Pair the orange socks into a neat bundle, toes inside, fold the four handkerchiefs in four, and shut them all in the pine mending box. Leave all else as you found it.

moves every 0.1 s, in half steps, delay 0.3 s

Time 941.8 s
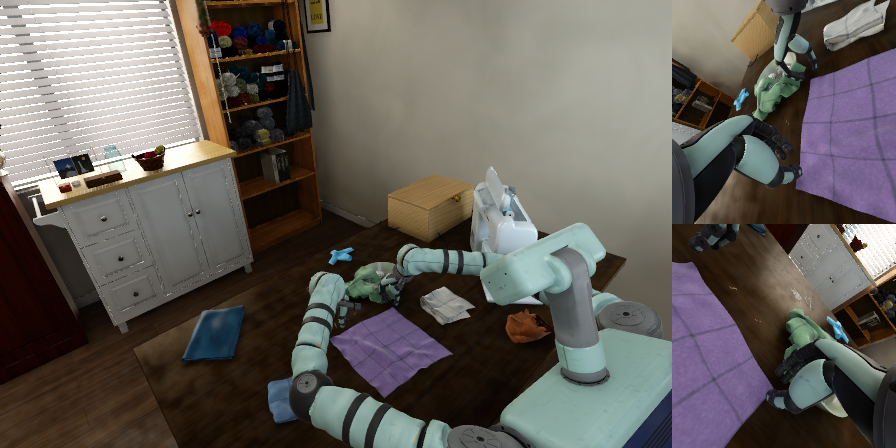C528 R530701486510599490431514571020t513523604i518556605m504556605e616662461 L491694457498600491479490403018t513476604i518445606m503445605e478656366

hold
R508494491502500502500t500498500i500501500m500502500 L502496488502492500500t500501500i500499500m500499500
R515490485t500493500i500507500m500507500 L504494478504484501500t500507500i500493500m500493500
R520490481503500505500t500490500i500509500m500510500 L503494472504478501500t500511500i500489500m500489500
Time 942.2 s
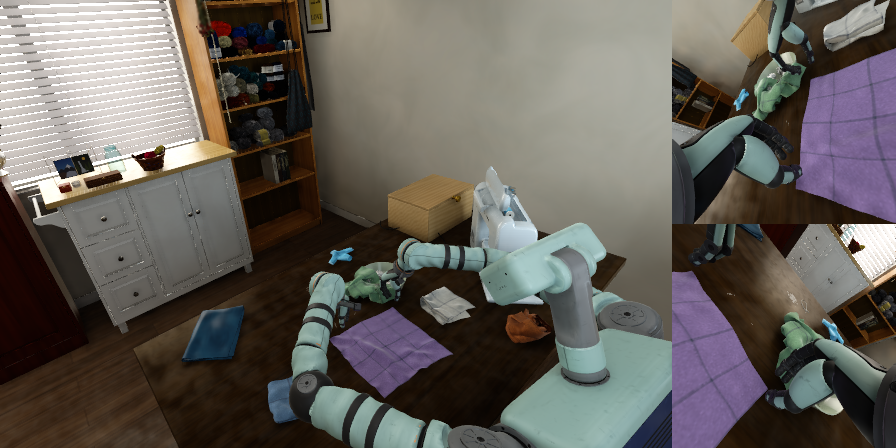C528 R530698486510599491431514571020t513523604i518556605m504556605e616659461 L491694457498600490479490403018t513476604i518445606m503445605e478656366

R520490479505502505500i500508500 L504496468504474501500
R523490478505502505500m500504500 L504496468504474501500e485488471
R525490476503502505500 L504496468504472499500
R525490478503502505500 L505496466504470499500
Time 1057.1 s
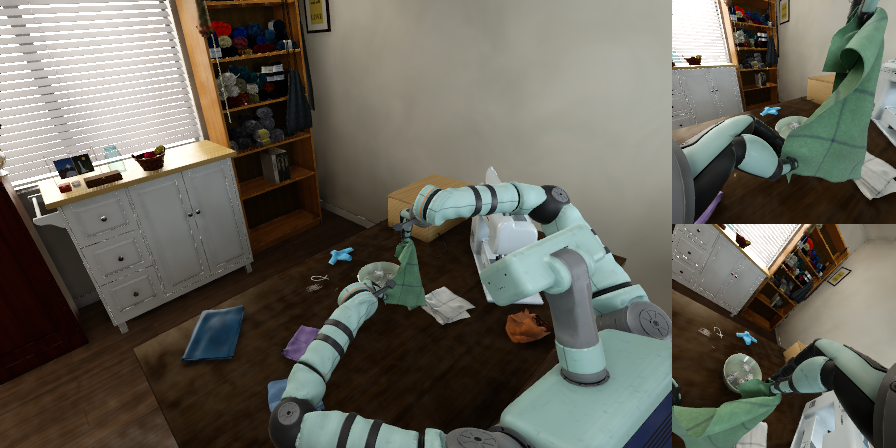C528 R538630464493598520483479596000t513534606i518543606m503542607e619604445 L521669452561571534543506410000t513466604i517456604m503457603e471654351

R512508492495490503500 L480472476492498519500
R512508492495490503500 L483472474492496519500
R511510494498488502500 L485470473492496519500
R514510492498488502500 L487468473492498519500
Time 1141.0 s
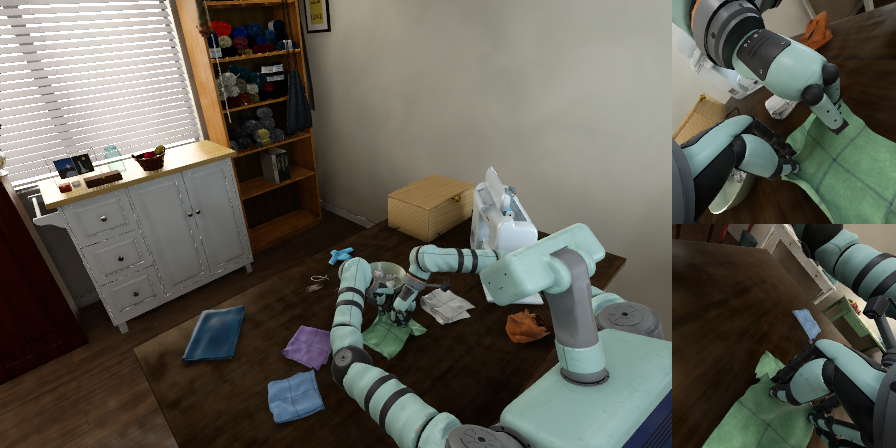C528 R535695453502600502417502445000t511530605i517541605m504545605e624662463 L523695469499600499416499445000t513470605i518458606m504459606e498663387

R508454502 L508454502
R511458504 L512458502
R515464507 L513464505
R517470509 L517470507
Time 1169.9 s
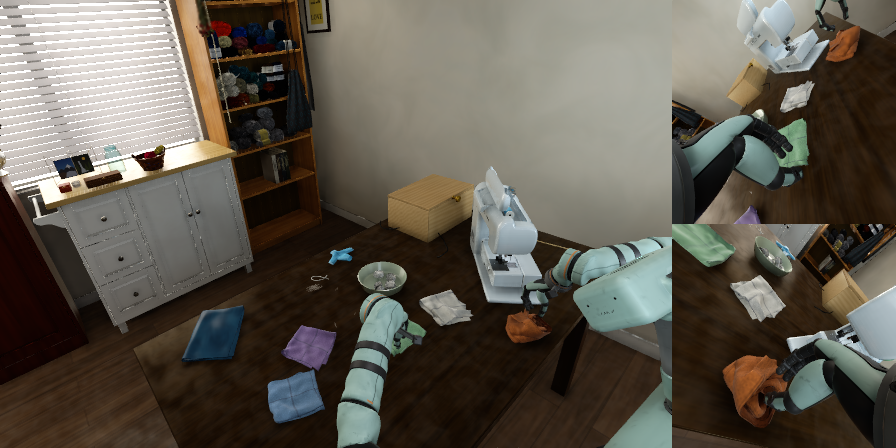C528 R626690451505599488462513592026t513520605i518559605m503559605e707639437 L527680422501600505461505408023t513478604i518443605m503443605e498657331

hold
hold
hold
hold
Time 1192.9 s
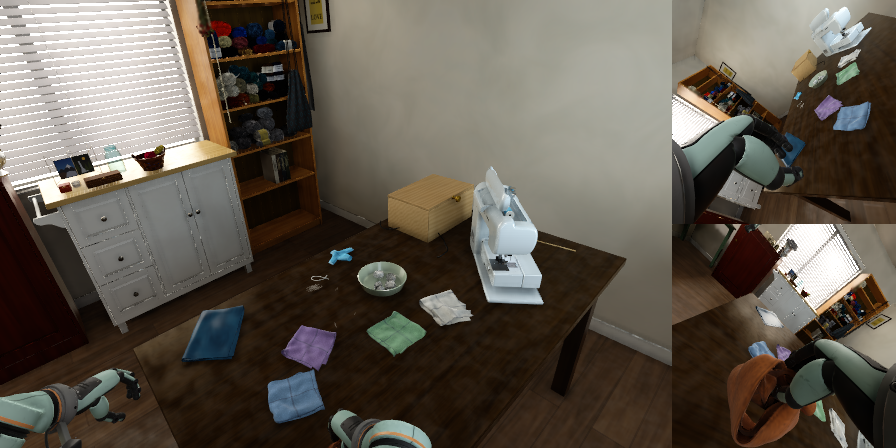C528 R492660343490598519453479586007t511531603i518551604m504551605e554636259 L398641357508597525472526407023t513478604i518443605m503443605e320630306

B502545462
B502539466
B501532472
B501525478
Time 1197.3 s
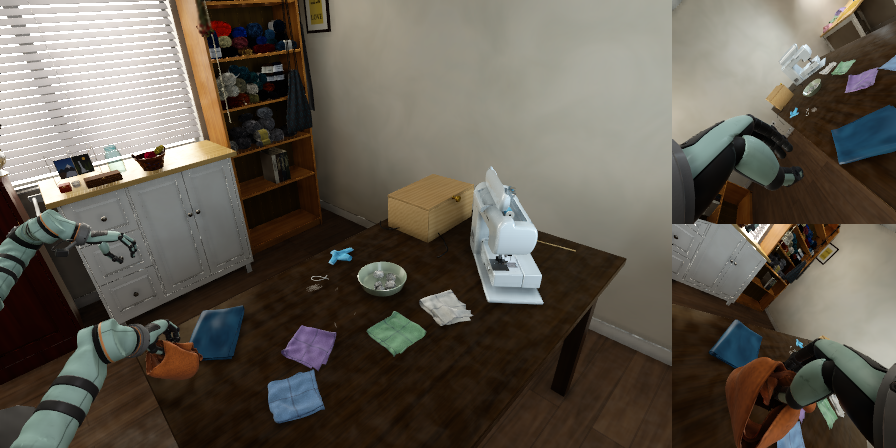C528 R389660407506598520527479594006t510531603i517549605m504551605e373636303 L332641483523597512415526454023t513478604i518443605m503443605e243630502

B500533487
B500528489
B500522491
B500517493
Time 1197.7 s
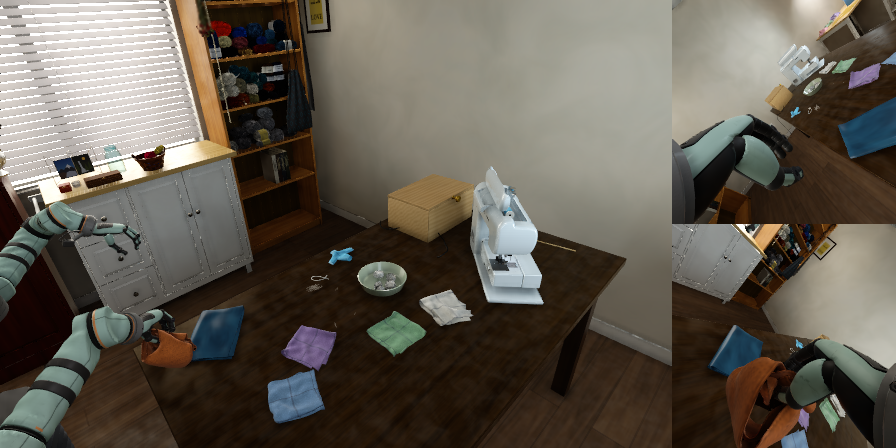C528 R383660416507598520531479593006t510531603i517549605m504551605e361636313 L329641495523597511413526458023t513478604i518443605m503443605e241630519

B500513495
B500508497
B500503499
B500504497
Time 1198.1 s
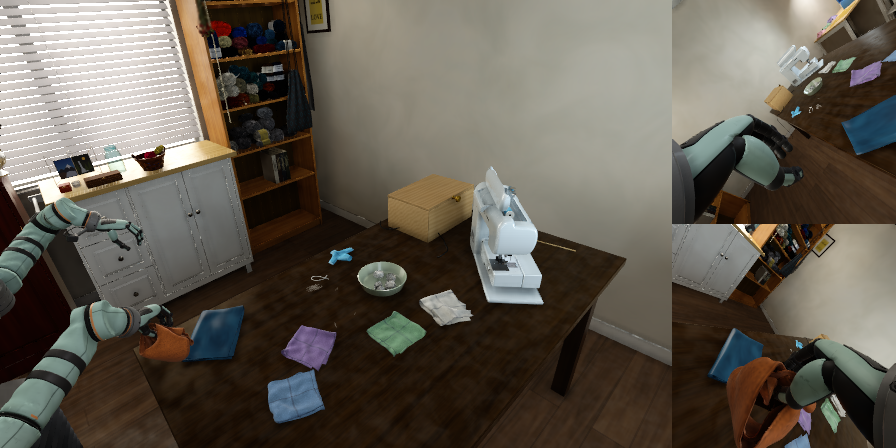C528 R380660421508598520534479592006t510531603i517549605m504551605e355636319 L328641500524597511412526460023t513478604i518443605m503443605e241630528

B501510493
B502518488
B503525483
B504532479
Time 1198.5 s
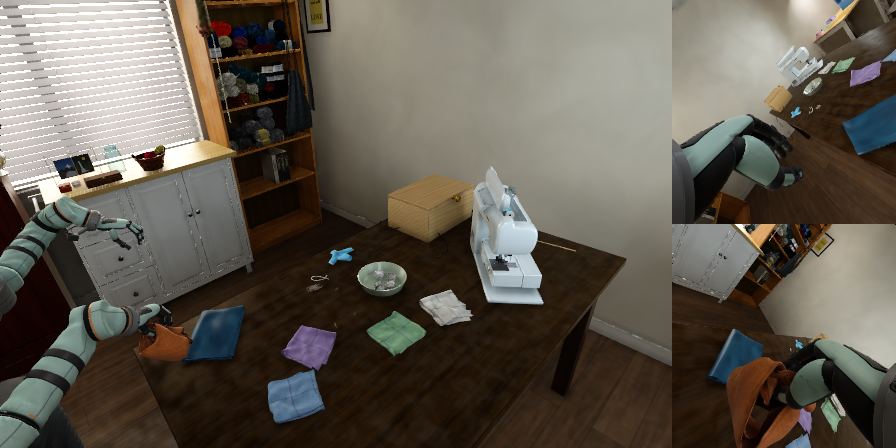C528 R379660421508598520535478591006t510531603i517549605m504551605e353636320 L329641501524597511412526461023t513478604i518443605m503443605e241630530

B505538475
B506543470
B506549466
B507554463
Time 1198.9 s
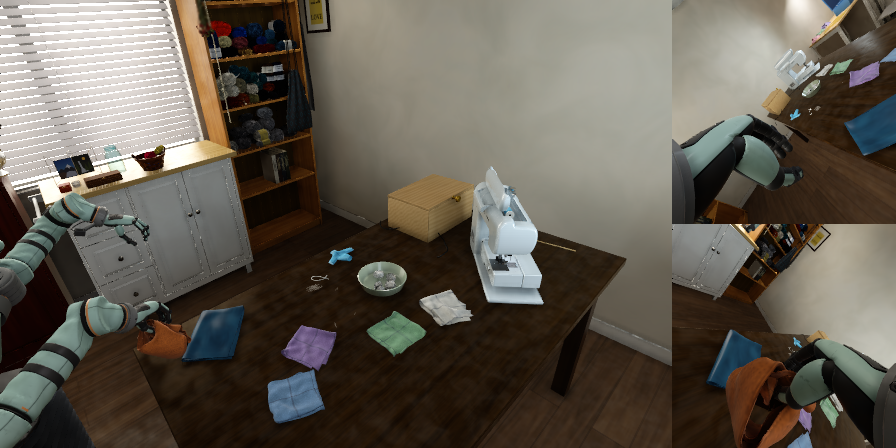C528 R377660425509598519540479589006t510531603i517549605m504551605e346636325 L331641507524597509410526466023t513478604i518443605m503443605e244630540

B508558461
B509562458
B509565456
B510567454
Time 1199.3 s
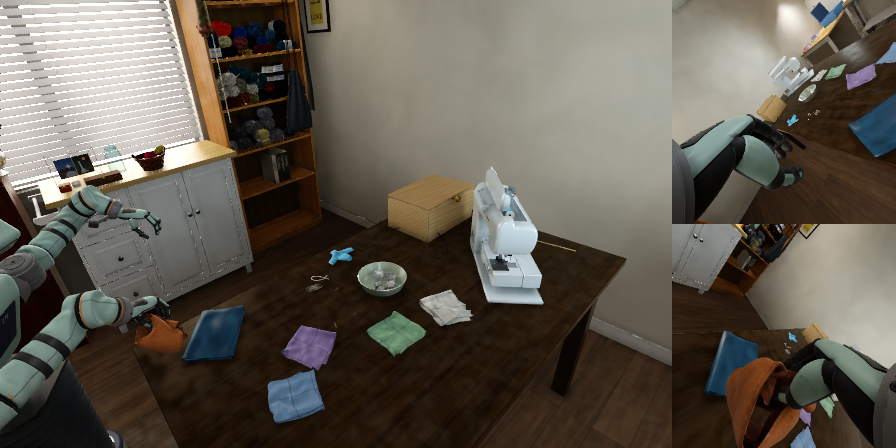C528 R374660430511598518549478584006t510531603i517549605m504551605e333636334 L337641517525597507406526476023t513478604i518443605m503443605e254630558

B510569453
B510570453
B510569453
B510569454
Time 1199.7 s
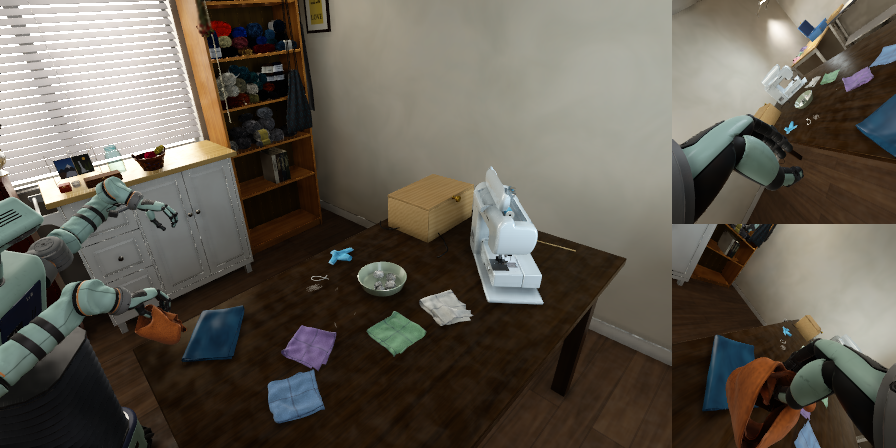C528 R371660438514598517560479577006t510531603i517549605m504551605e317636348 L347641530526597503404526489023t513478604i518443605m503443605e270630581

B510568454
B509565455
B509562458
B508559460
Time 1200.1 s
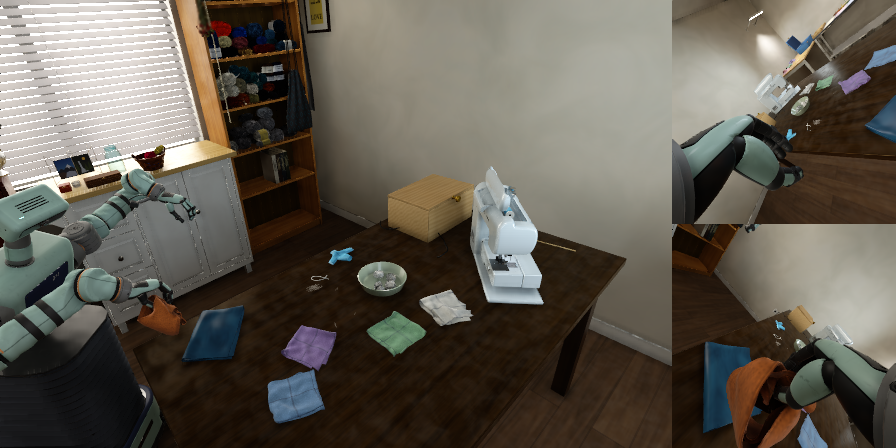C528 R369660448516598514571479567006t510531603i517549604m504551605e303636366 L358641542526597499403526503023t513478604i518443605m503443605e289630604

B507555463
B507550466
B506545469
B505540473
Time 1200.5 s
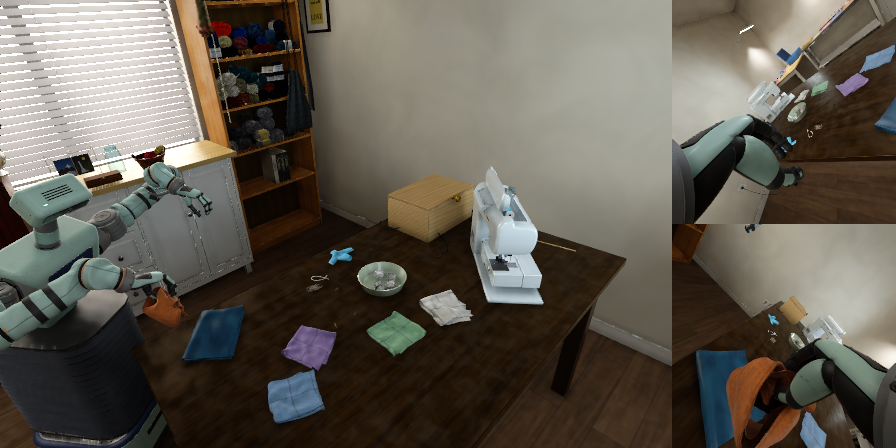C528 R368660456518598512579479557006t510531603i517549604m504551605e292636384 L370641551525597496405526516023t513478604i518443605m503443605e310630621

B504533478
B503526482
B503520486
B502513491
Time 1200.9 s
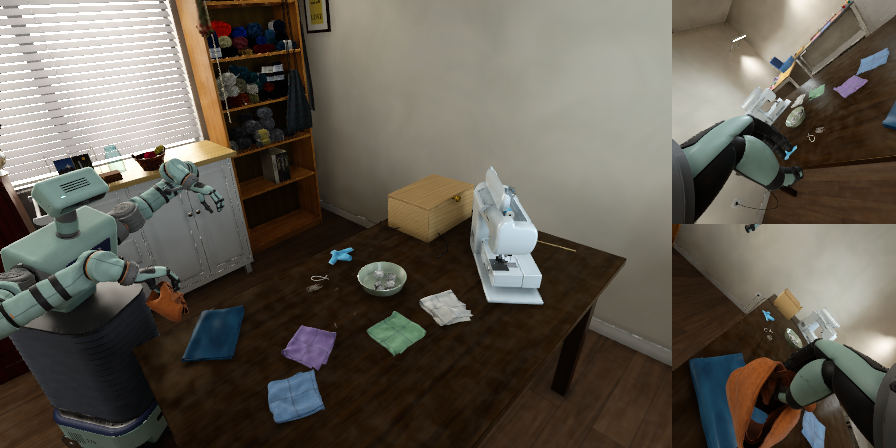C528 R368660462519598510584479550006t510531603i517549604m504551605e285636398 L379641556525597493407526524023t513478604i518443605m503443605e327630632

hold
hold
hold
hold
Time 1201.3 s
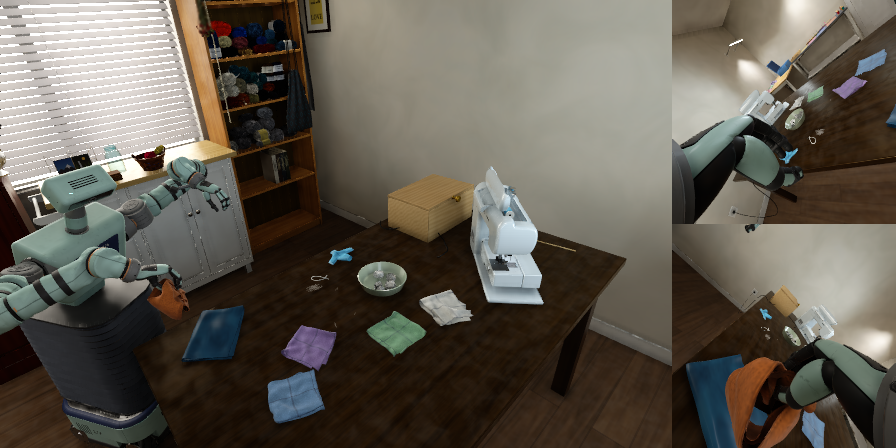C528 R369660464519598510586479547006t510531603i517549604m504551605e283636404 L383641558525597492407526528023t513478604i518443605m503443605e335630636

hold
hold
hold
hold
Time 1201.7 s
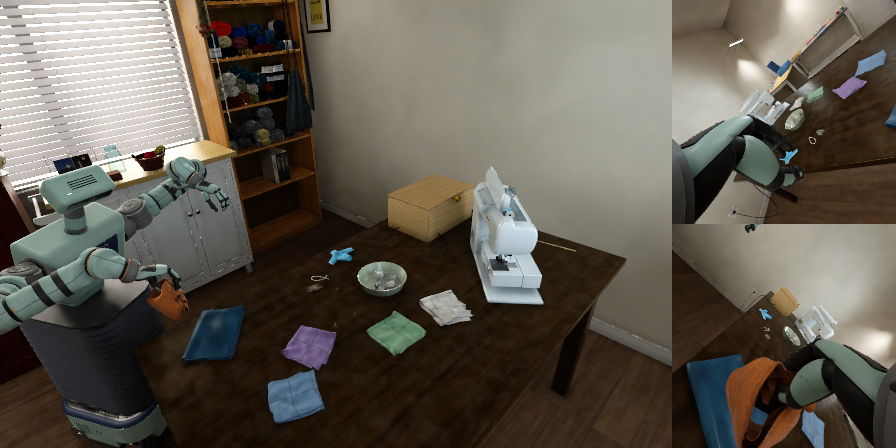C528 R368660464519598510586479547006t510531603i517549604m504551605e283636404 L382641557525597492407526528023t513478604i518443605m503443605e335630636

hold
hold
hold
hold
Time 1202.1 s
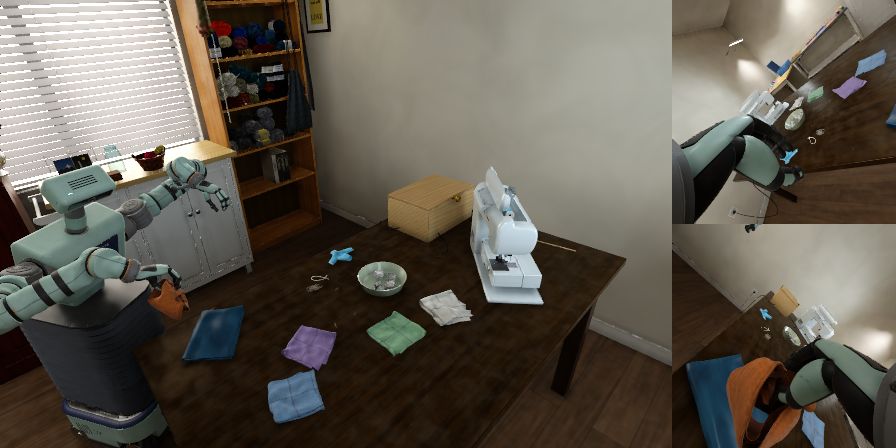C528 R368660464519598510586479547006t510531603i517549604m504551605e283636404 L382641557525597492407526528023t513478604i518443605m503443605e335630636

B502503500
B505506499
B509510499
B513514499
B517518498
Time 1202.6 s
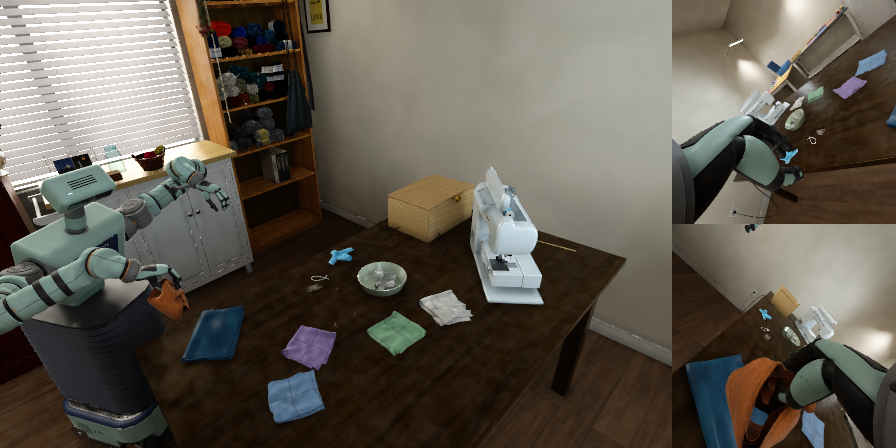C528 R369660464519598510586478547006t510531603i517549604m504551605e283636405 L383641558525597493408526528023t513478604i518443605m503443605e335630637

B520522498
B523525498
B525528497
B529532497
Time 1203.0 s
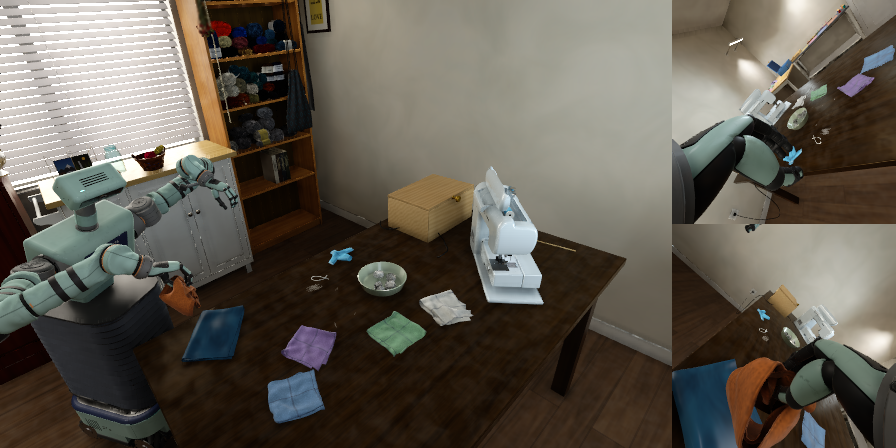C528 R377660468519598510586479547006t510531603i517549604m504551605e290636408 L391641562525597492408526528023t513478604i518443605m503443605e343630640

B532536497
B535538496
B537541496
B539543496
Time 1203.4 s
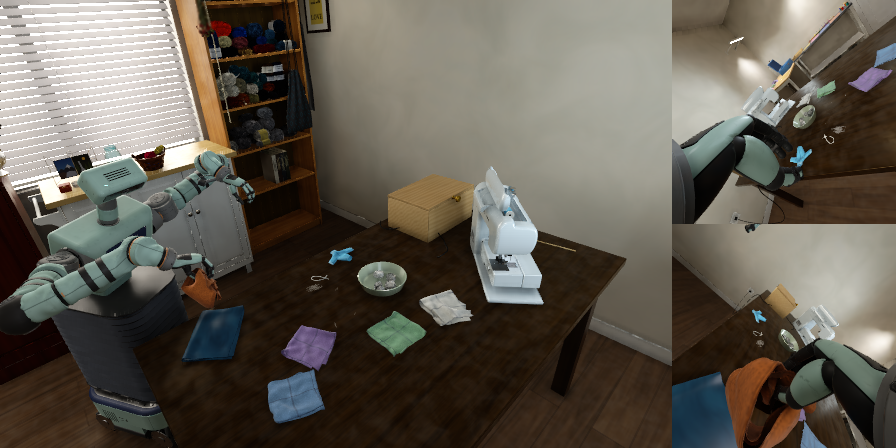C528 R391660476519598510586478546006t510531603i517549604m504551605e303636417 L406641570525597492408526529023t513479604i518443605m503443605e358630648

B542546495
B543547495
B544549495
B546551495
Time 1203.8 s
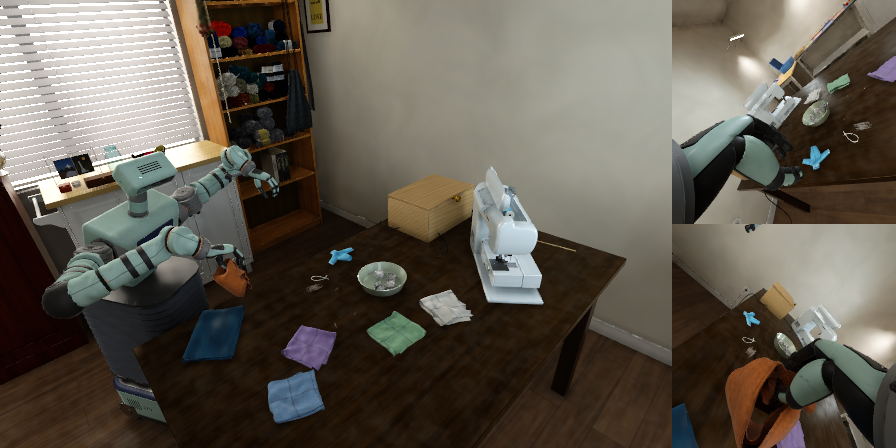C528 R412660487519598509587479545006t510531603i517549604m504551605e322636429 L429641580525597492408526530023t513478604i518443605m503443605e380630659

B547552495
B548553495
B549554495
B549553495
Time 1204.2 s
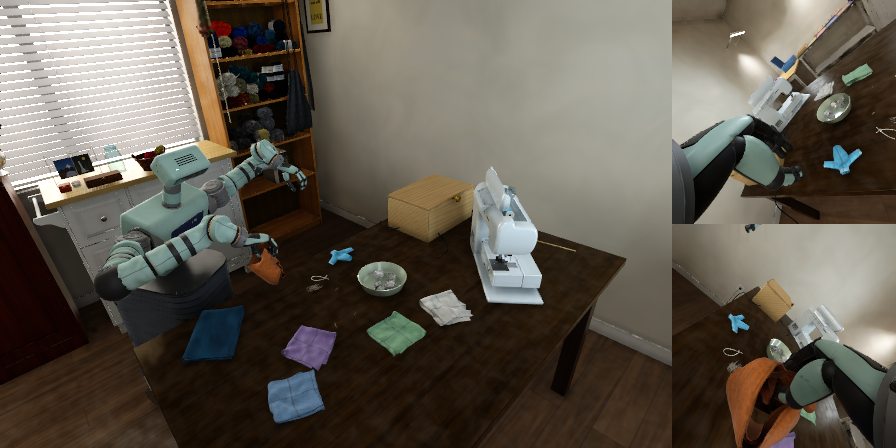C528 R437660500519598509588479543006t510531603i517549604m504551605e346636442 L455641593524597491409526532023t513478604i518443605m503443605e407630672

B549553495
B548553495
B547553495
B547552495
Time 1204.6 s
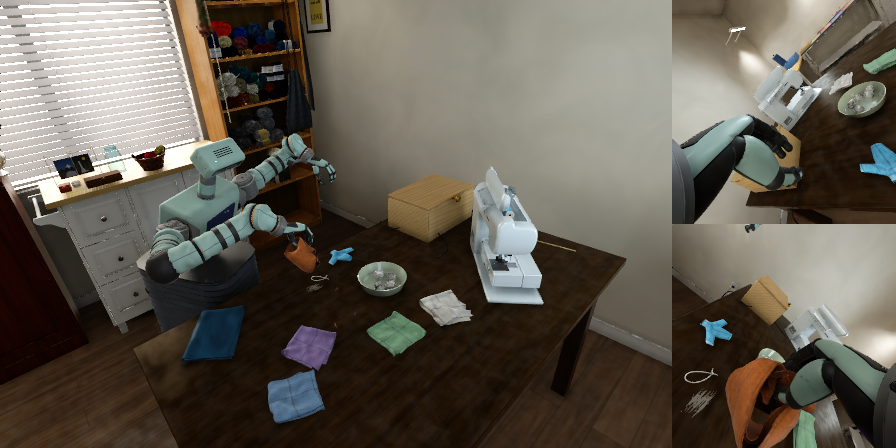C528 R465660513519598509588479542006t510531603i517549604m504551605e372636457 L484641606524597491409526533023t513478604i518443605m503443605e437630686

B546550495
B545549495
B543548495
B541545496
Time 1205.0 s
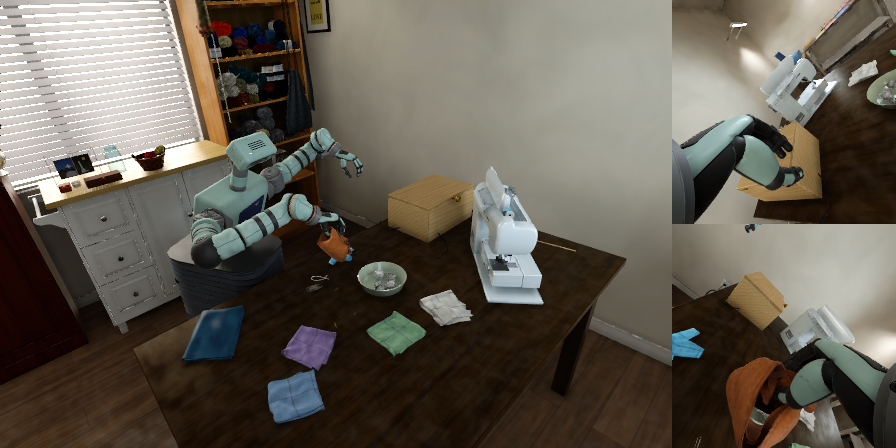C528 R491660526520598508589479541006t510531603i517549604m504551605e398636471 L512641619524597490410526534023t513478604i518443605m503443605e467630699

B539543496
B537540496
B534538496
B531535497
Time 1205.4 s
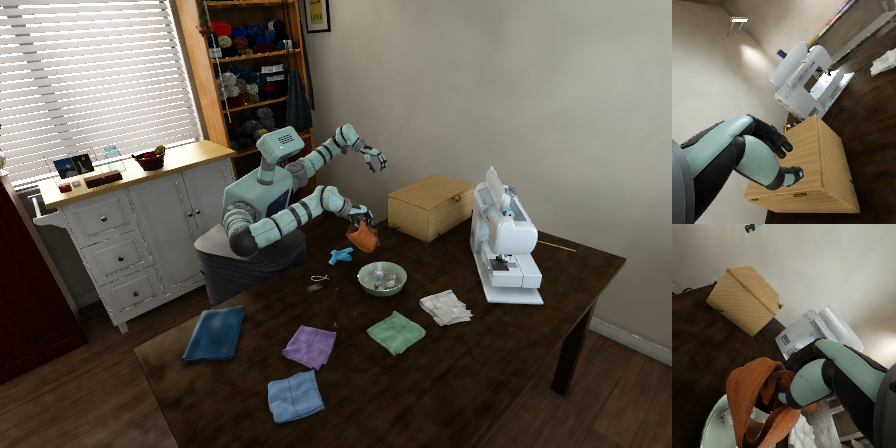C528 R515660537520598508589479539006t510531603i517549604m504551605e422636484 L537641629524597490410526536023t513478604i518443605m503443605e494630711

B529532497
B526528497
B522524498
B519521498
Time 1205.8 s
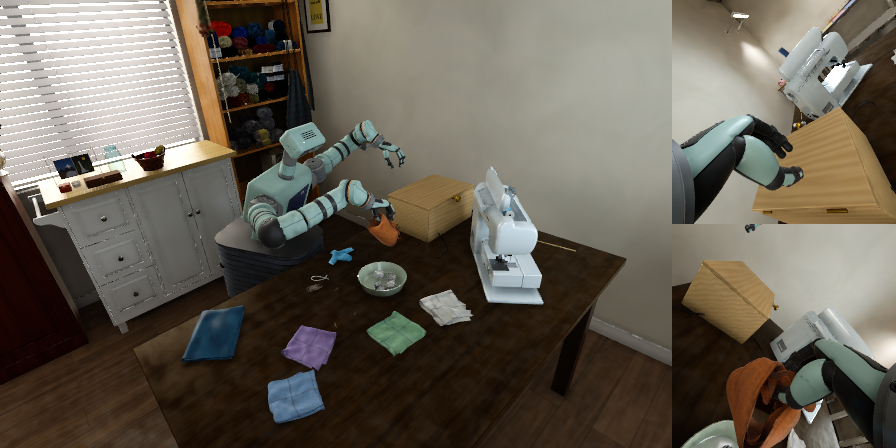C528 R534660546520598508590479538006t510531603i517549604m504551605e441636494 L557641637524597490411526537023t513478604i518443605m503443605e515630720

B516517498
B512513499
B508510499
B505506499
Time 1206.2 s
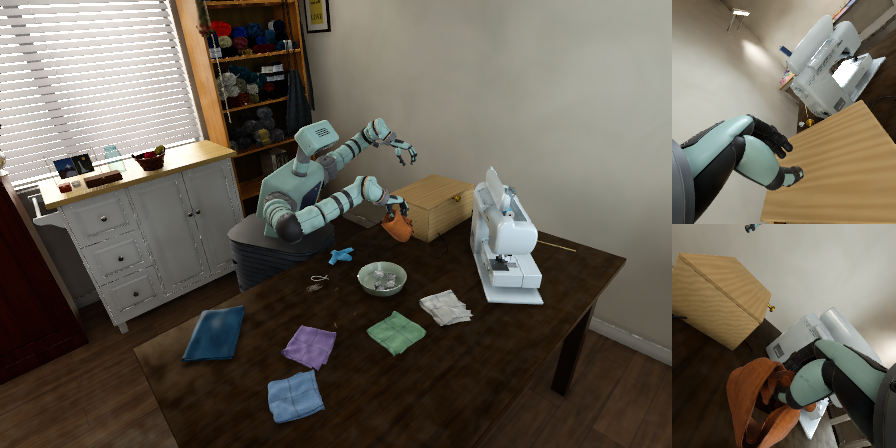C528 R546660550520598508590479538006t510531603i517549604m504551605e453636500 L570641642524597490411526537023t513478604i518443605m503443605e530630725

hold
hold
hold
hold
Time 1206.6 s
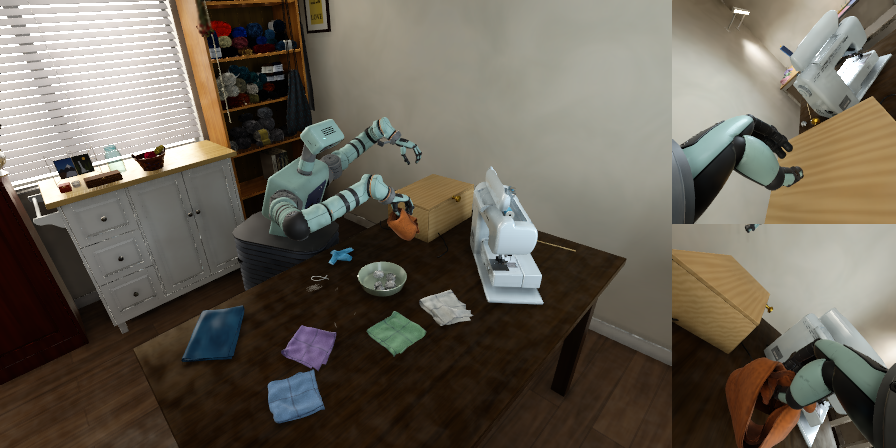C528 R551660553520598508590479537006t510531603i517549604m504551605e458636502 L575641644524597490411526538023t513478604i518443605m503443605e535630728

hold
hold
hold
hold
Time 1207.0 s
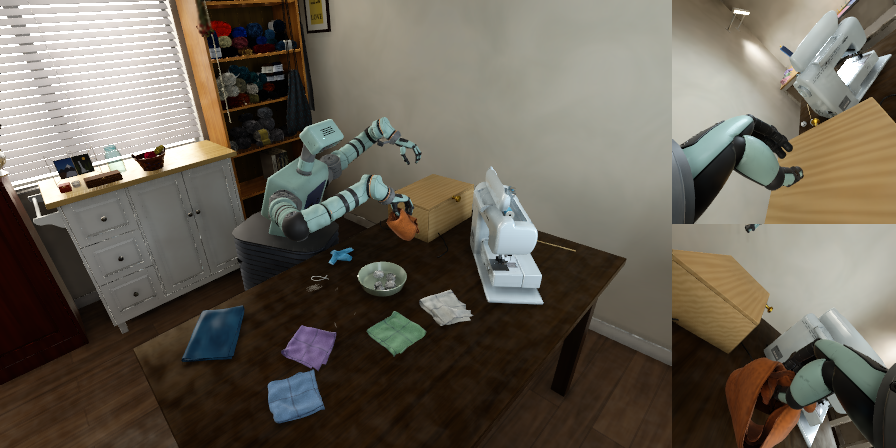C528 R550660552520598508590479537006t510531603i517549604m504551605e458636502 L574641644524597490411526538023t513478604i518443605m503443605e535630728

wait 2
Li500499500
Lt499505502i499493502m500506497
Lt499516502i498481502m501517484
Lt500526500i496475499m501520469
Lt500526497i496476496m501513465
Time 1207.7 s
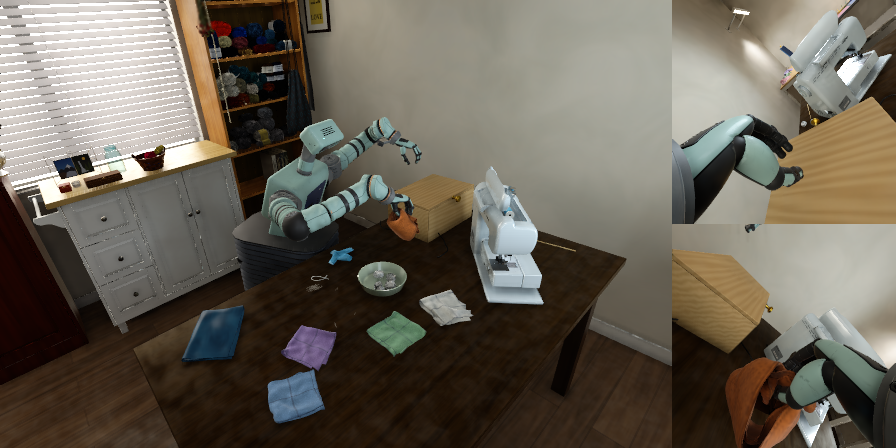C528 R550660552520598508590479537006t510531603i517549604m504551605e458636502 L574641644524597490411526538023t513479604i518443605m503443605e535630728

Li498485497m500504478
Lt500509498i498493498m501501490
Lm500500495
hold
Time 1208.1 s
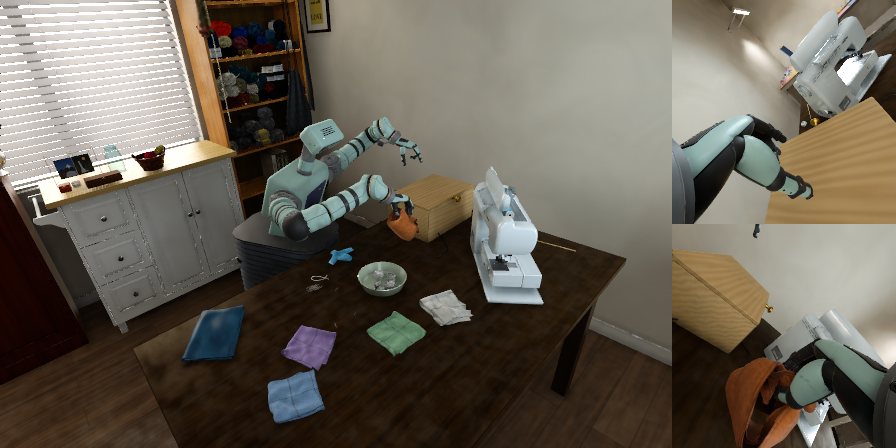C528 R550660552520598508590479537006t510531603i517549604m504551605e458636502 L574641644524597490411526538048t512501605i514418606m504464575e535630728

Lm500499497
hold
L498496500500502500500t500497501i500508502
L502496498504510499500t500492501i500514501
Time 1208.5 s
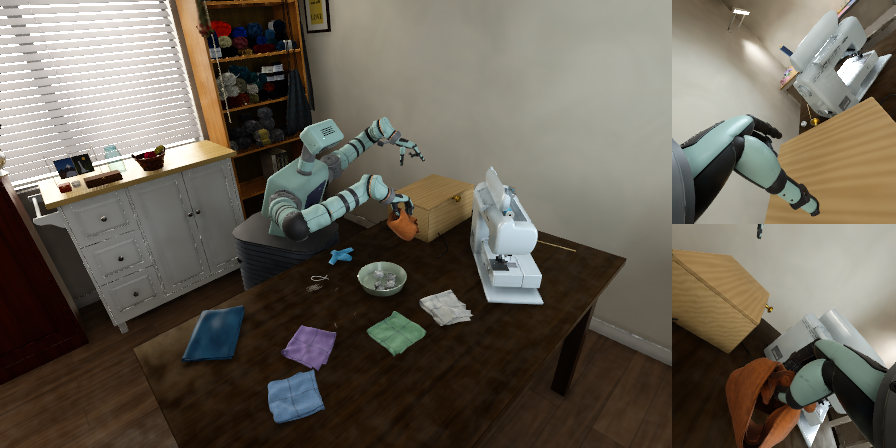C528 R550660552520598508590479537006t510531603i517549604m504551605e458636502 L574641644524597490411526538060t512510603i512411604m505463563e535630728

L507498497509516498500t500489501i500515501
L509498496509520496500t500488500i500511500
L509496494509522496500t500489500i500511500
L510498492511524496500t500489500i500505500
L510498492511524496500t500489500i500505500
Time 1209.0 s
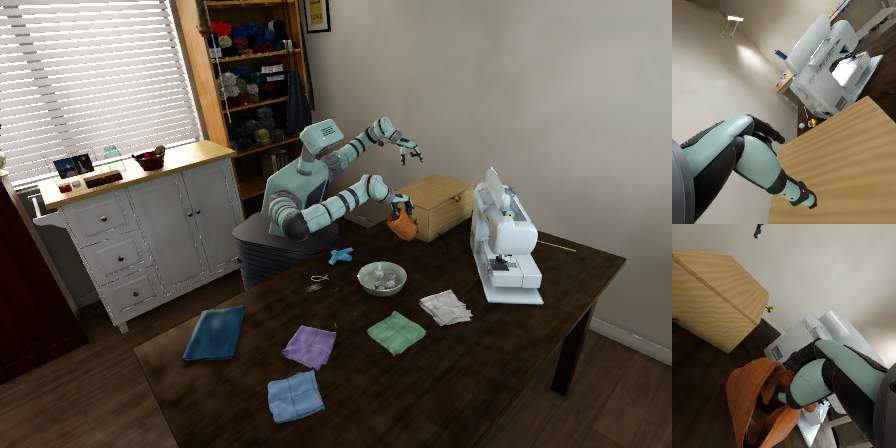C528 R550660552520598508590479537006t510531603i517549604m504551605e458636502 L575641643524597491414525544047t513503605i512425605m505463562e536630727

L512500492511524496500t500499500
L512500490511526496500t501496499i501508499m500500498
L512498490511528496500t500498500i500502500m500501500
L514500491513530496500t500496500m500500501
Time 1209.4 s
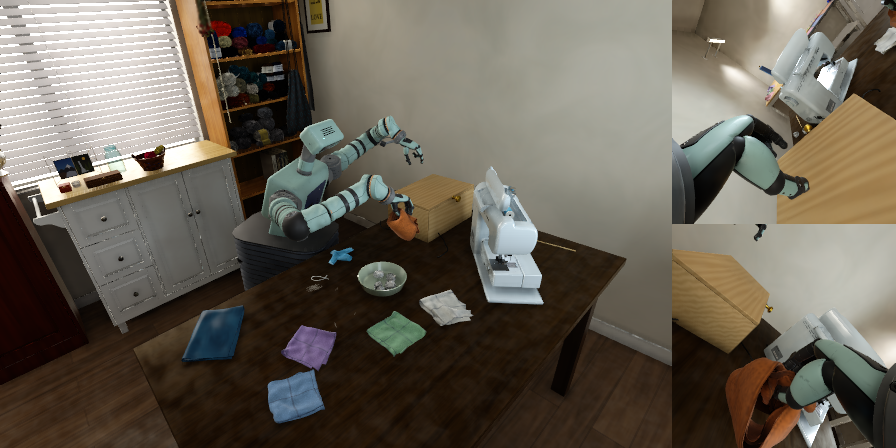C528 R550660552520598508590479537006t510531603i517549604m504551605e458636502 L578641642526597495424523561029t513490605i512433605m505463562e537632727

L514502489513530494500t500497500i500502500m500500501
L513502486513530494500t500498500i500499500
L515502487513530494500
L515502487515530495500
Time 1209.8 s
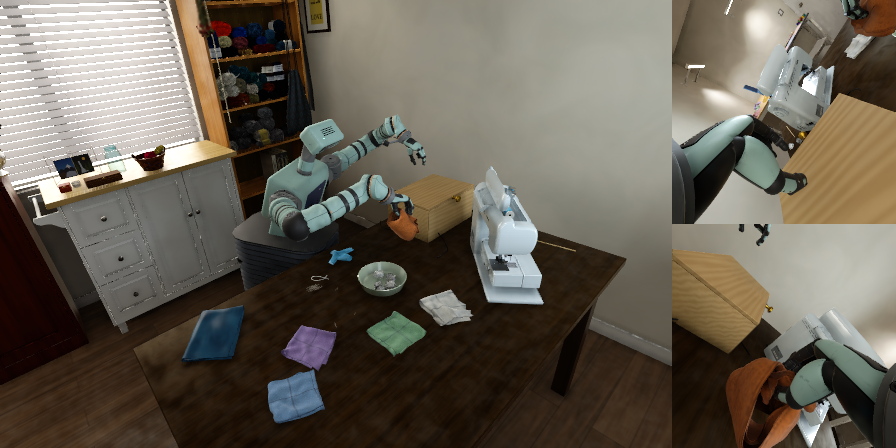C528 R550660552520598508590479537006t510531603i517549604m504551605e458636502 L582642640528596498440519578024t513487604i513437605m505464562e540634724

L515504485515532495500
L517504485513532494500
L517504485515532495500
L515504485515534495500
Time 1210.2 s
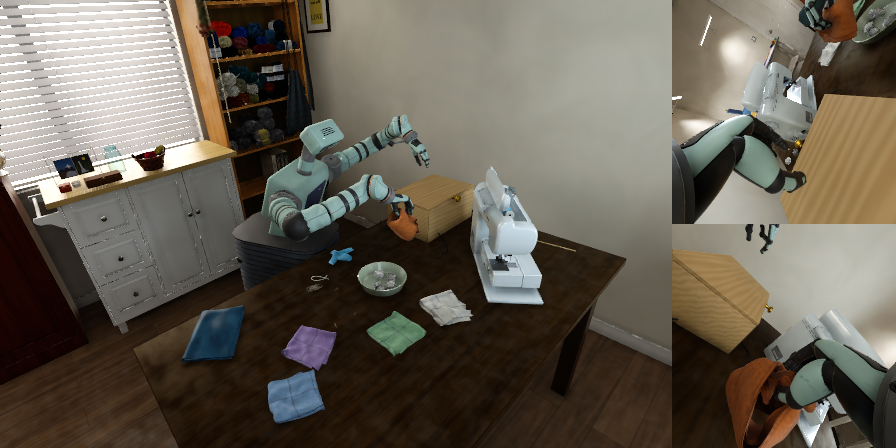C528 R550660552520598508590479537006t510531603i517549604m504551605e458636502 L585643636531595502461511591022t513485604i513436605m505463562e544637719

L516504483515534495500
L516504483515532495500
L516506483513532494500
L516508483513532494500
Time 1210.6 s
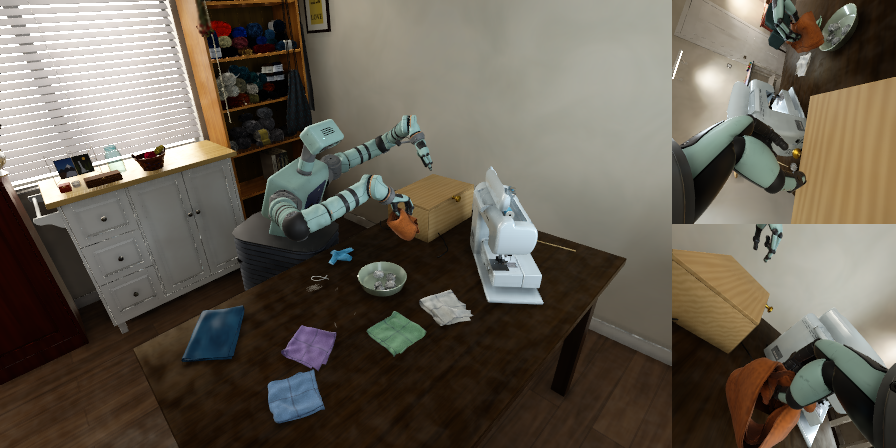C528 R550660552520598508590479537006t510531603i517549604m504551605e458636502 L590645633535593504486501599022t513485604i513436605m505463562e548639713

L516508483515532495500
L516510481515532495500
L516514481513530494500
L516516481513530494500
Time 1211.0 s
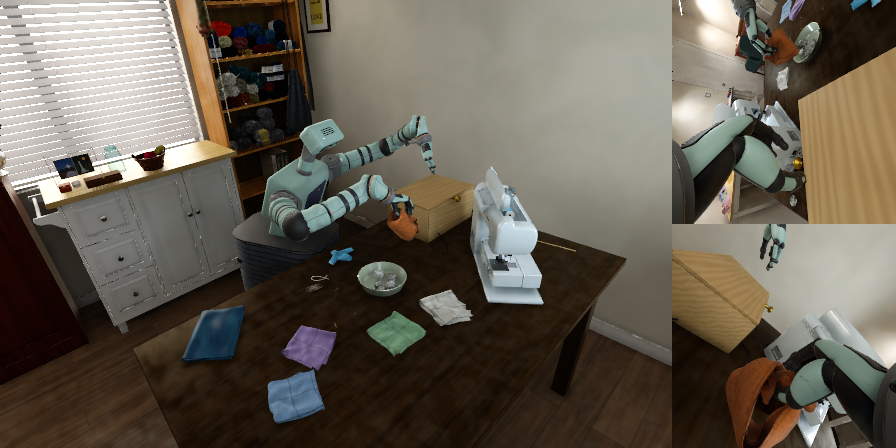C528 R550660552520598508590479537006t510531603i517549604m504551605e458636502 L594647629540592504512490599022t513485604i513436605m505463562e552640704

L516516481513528494500
L514518482513528494500
L514518482513528494500
L516518483511526494500
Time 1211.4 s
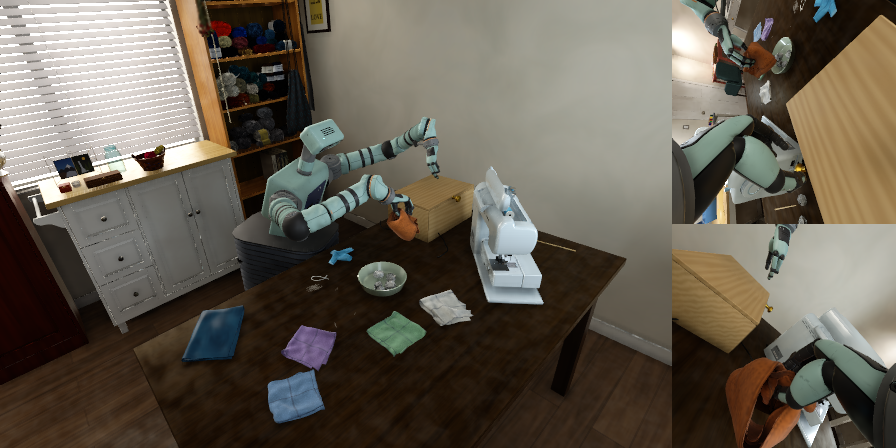C528 R550660552520598508590479537006t510531603i517549604m504551605e458636502 L598650624544590504534479591022t513485604i513436605m505463562e554641695

L514518482511524494500
L512518482511524496500
L511518484511524496500
L511518484509522496500
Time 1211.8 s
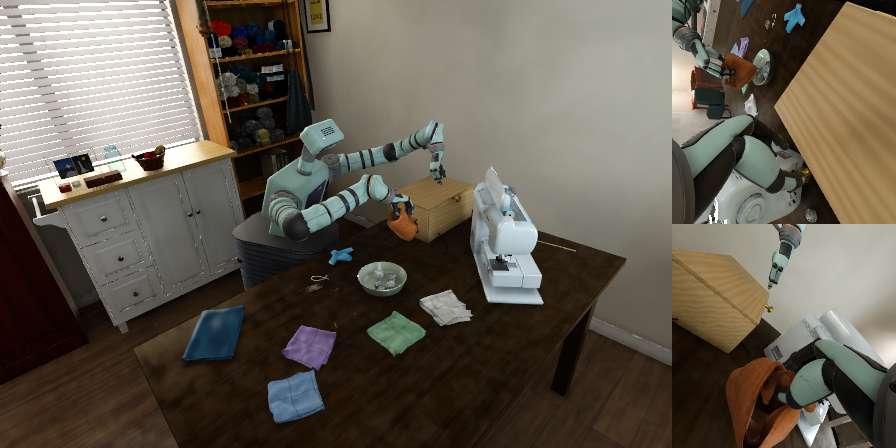C528 R550660552520598508590479537006t510531603i517549604m504551605e458636502 L602655620548588503552469579022t513485604i513436605m505463562e556642686

L511516486509520496500
L508512489509516496500
L503504494505510497500
hold
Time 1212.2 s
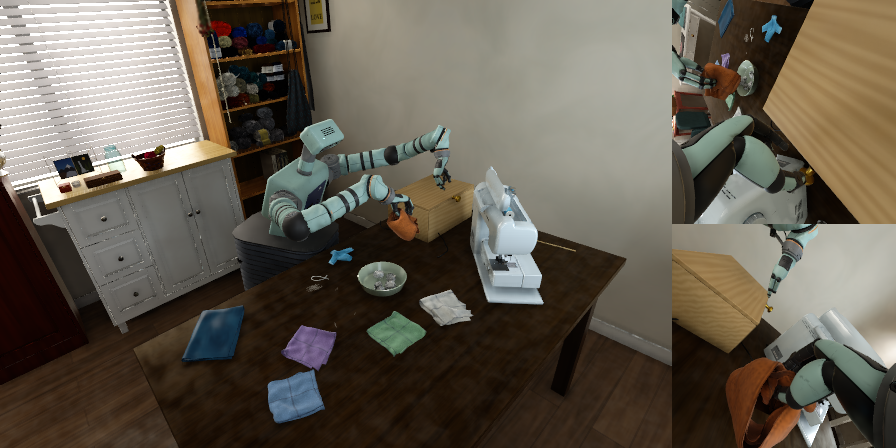C528 R550660552520598508590479537006t510531603i517549604m504551605e458636502 L606660615551586501565461566022t513485604i513436605m505463562e556642677

hold
hold
L498498502
hold
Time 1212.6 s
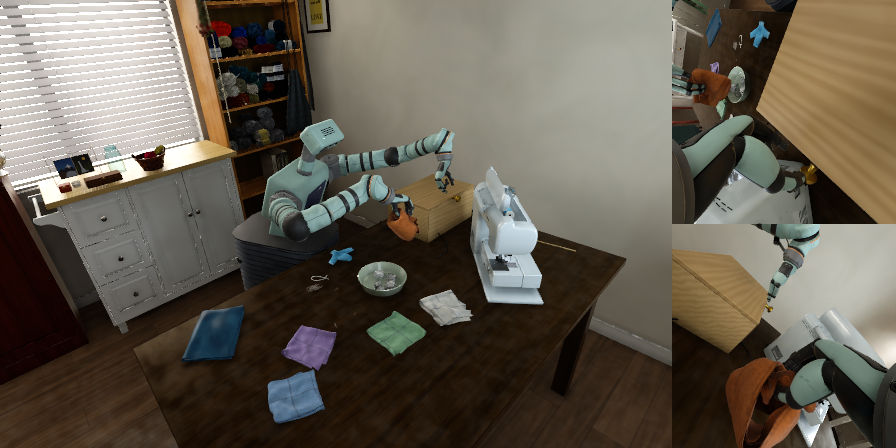C528 R550660552520598508590479537006t510531603i517549604m504551605e458636502 L607662614552585500569458558022t513485604i513436605m505463562e556642672

L498500502
L500504502
L504506503
L504506503
L502506502
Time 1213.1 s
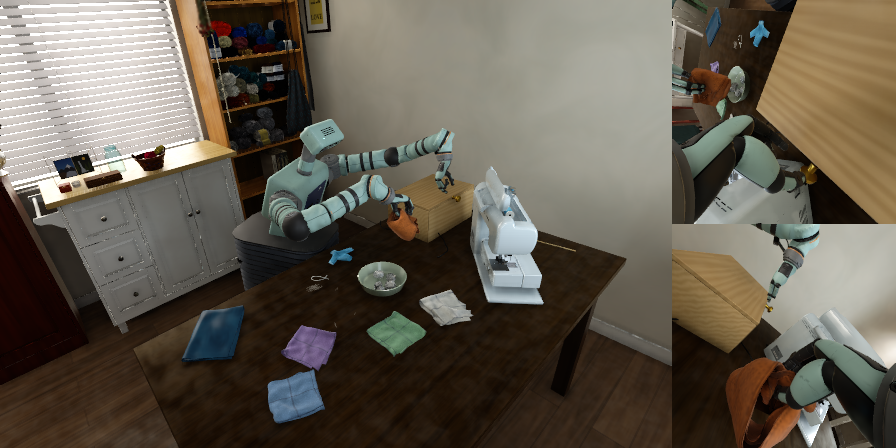C528 R550660552520598508590479537006t510531603i517549604m504551605e458636502 L608662614553585500569458559022t513485604i513436605m505463562e556643672

L502506502
L504506503
L504506501
L502506500
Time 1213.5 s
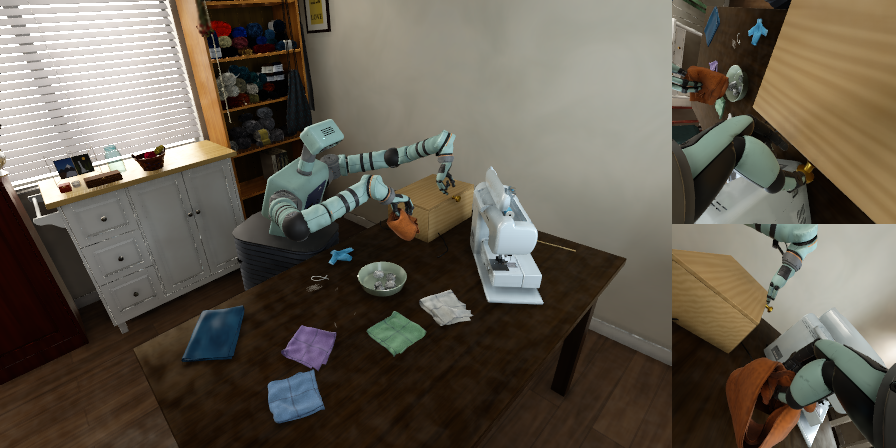C528 R550660552520598508590479537006t510531603i517549604m504551605e458636502 L609664614552585500569458559022t513485604i513436605m505463562e556643672

L502506502
L503506505
L504506503
L502506500
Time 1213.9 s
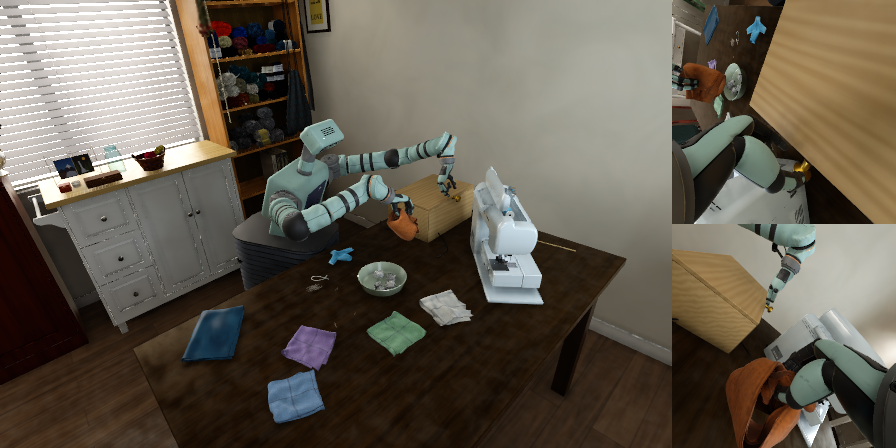C528 R550660552520598508590479537006t510531603i517549604m504551605e458636502 L610666613552585500569458559022t513485604i513436605m505463562e556644671

L502506502
L502506502
L502508502
L504508503
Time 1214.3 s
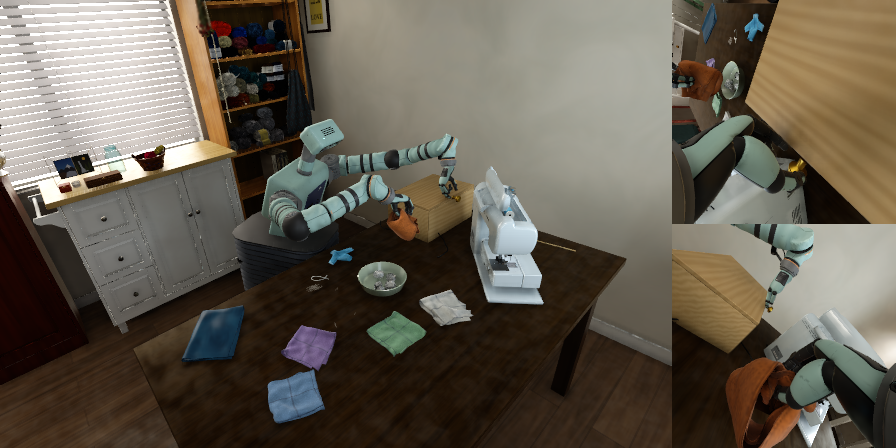C528 R550660552520598508590479537006t510531603i517549604m504551605e458636502 L612668613552585500569458559022t513485604i513436605m505463562e556645670

L504508503
L495496503
hold
hold
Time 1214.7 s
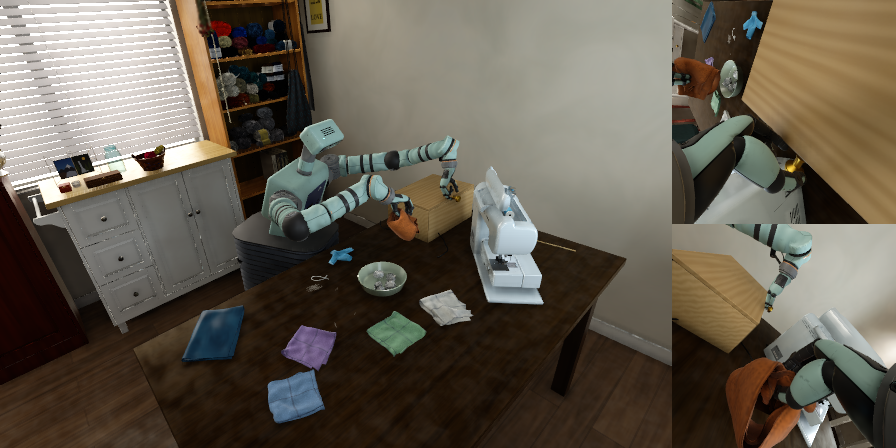C528 R550660552520598508590479537006t510531603i517549604m504551605e458636502 L613670613552585500569458559022t513485604i512436605m505463562e556646669

hold
hold
hold
L497498504
